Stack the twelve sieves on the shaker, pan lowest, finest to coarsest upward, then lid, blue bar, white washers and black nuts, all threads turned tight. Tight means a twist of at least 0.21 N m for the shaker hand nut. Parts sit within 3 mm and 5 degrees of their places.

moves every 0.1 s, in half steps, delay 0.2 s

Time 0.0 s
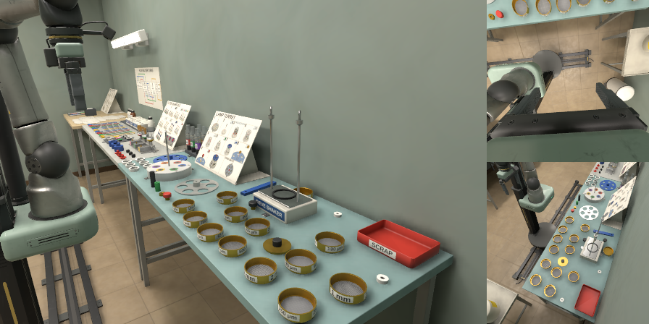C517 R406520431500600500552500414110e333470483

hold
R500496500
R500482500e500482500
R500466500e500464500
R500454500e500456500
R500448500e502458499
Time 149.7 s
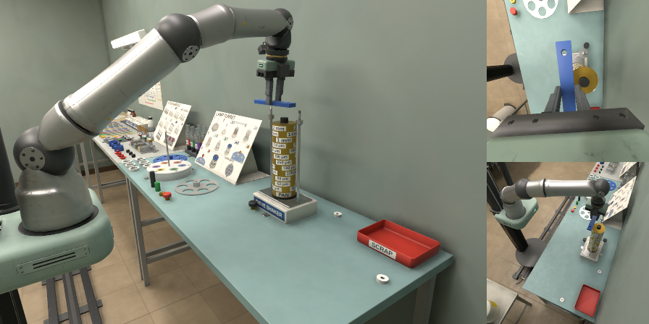C517 R523530507493599511584500554026e464486436

hold
hold
hold
hold
R514500507
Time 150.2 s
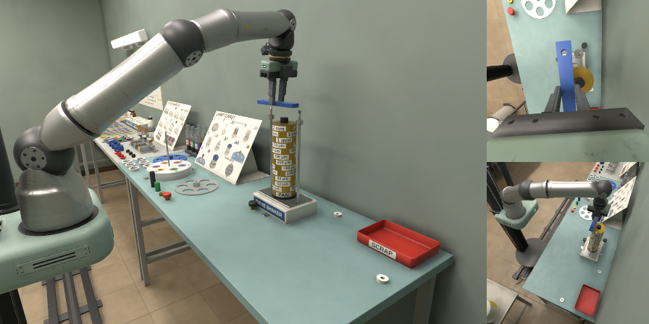C517 R524531508493599511584500554026e465488438

R527502515
R531506520
R524504515
R514506507
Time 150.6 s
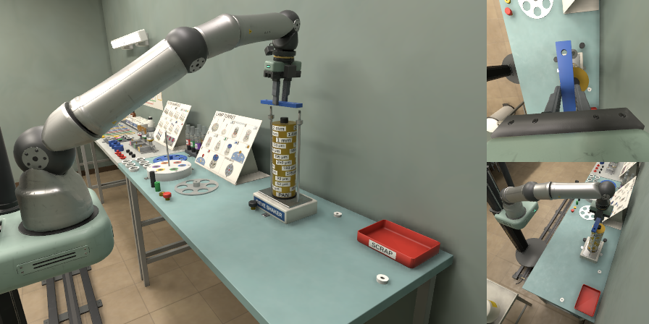C517 R528531510493599511584500554026e467493445

R507508503
R503506501
R501506502
R500508500
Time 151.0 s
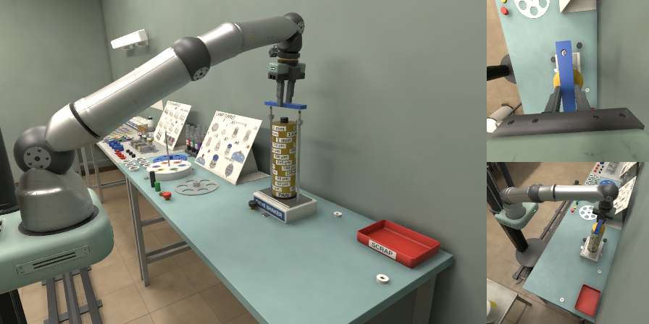C517 R530533511493599511584500553026e467496448

R499506498
R500506500
R500506500
hold
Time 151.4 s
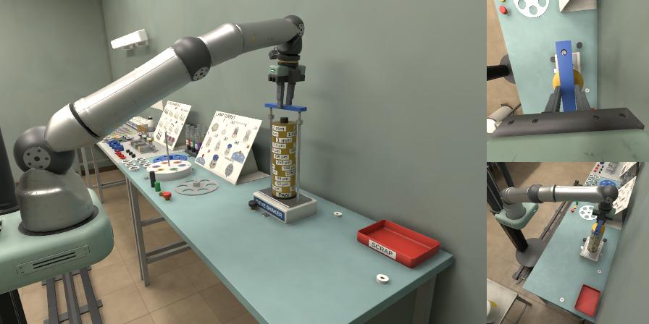C517 R530535511493599511584500554026e467496447

hold
hold
hold
R500506500
R500514500
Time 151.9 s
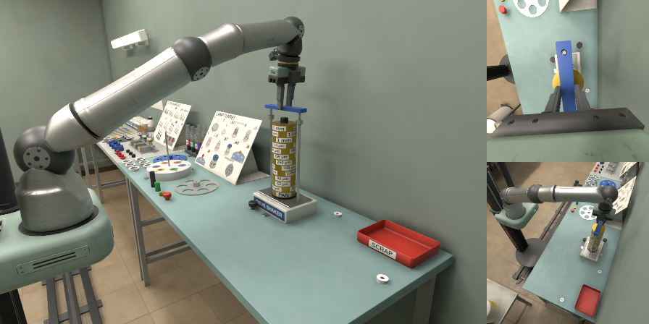C517 R530535511493599511584500554026e468496447

R500518500
R498518501
R500516500
R500514500
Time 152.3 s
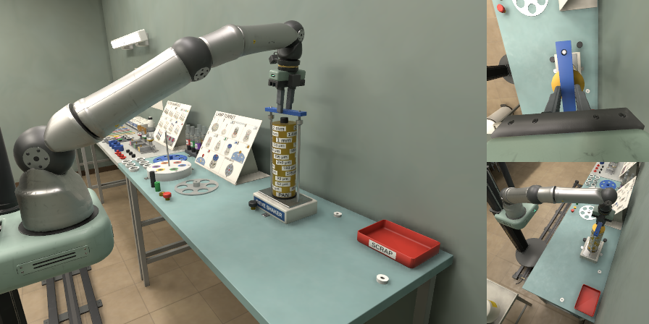C517 R530539512493599511584500553026e468496445

R500510500
R500506500
hold
hold
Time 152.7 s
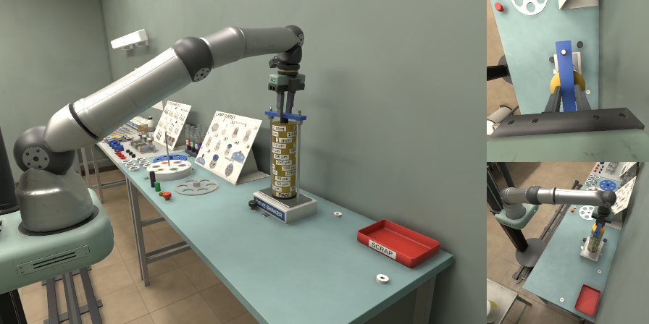C517 R530541512493599511584500554026e469496444

R500500500500500500500
hold
R500502500500500500512
hold
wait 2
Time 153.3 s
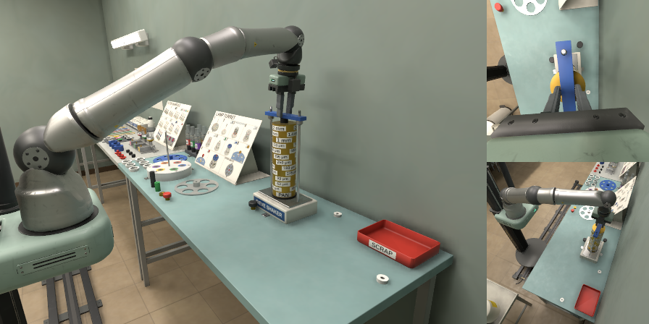C517 R530542512493599512585500553038e469496444

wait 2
R496478498
R491456494e495490496
R471452478e489464462
R458466459503504501500e479442425
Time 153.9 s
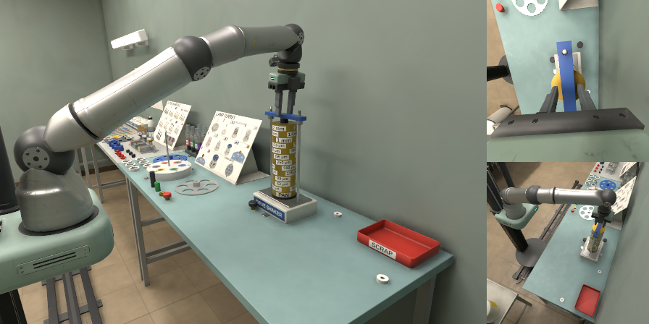C517 R529537511493599512584500554038e468495444

R465500441506516501500e479446404
R489538433508526502503
R511564430510526501500
R520570426510524501500
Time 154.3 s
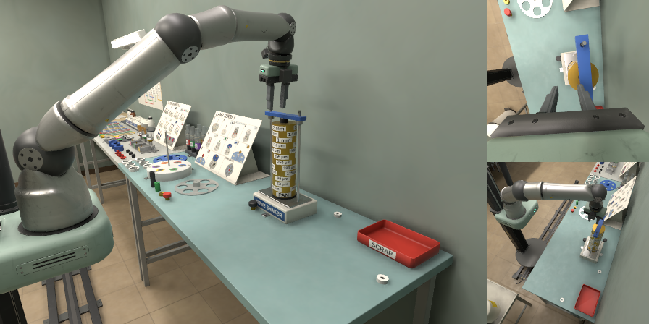C517 R524539498495598517591498542038e464484425

R527572429510526501500
R533574430510530501500
R534576436510530501500
R540578444510532501500e513530451
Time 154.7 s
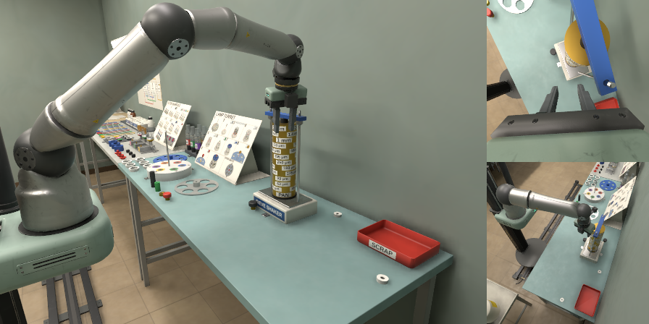C517 R530555482499597525598495522041e464484409

R551580458510534501500
R559580473512534499500
R566578494512532499500
R574574510512532499503
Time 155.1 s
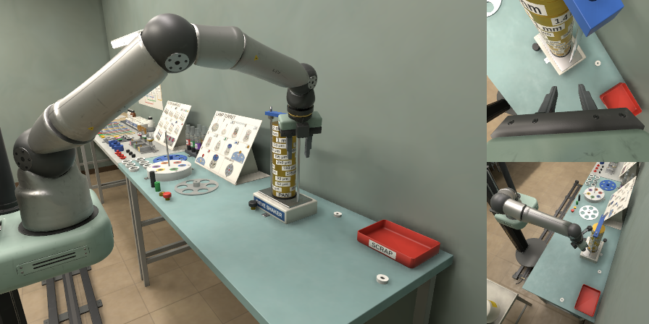C517 R540570475505595532600495499041e468492402

R577572525510532501500
R578568534509530499500
R579566539509528499500
R578566541509524499500
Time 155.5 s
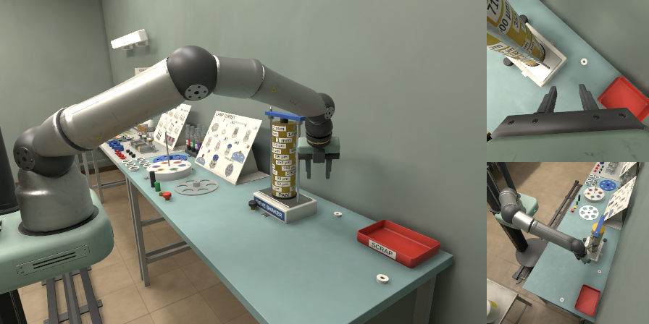C517 R556586479512592537597497475044e476507409

R575566544509524499500
R567564546509526499503
R540560548508524497500
R513556544506518498500
